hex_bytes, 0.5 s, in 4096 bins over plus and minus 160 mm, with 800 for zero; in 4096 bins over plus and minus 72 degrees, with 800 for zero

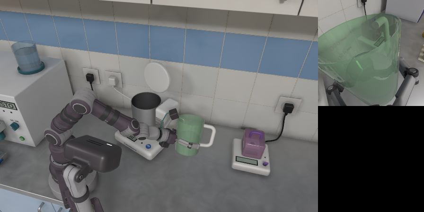R 105 587 586, 82 48 30, 45 -23 -86, 85. Camera 779, 0 61 80, 100 0 0

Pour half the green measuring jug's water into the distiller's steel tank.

A1A2504F88A67495CF4E0
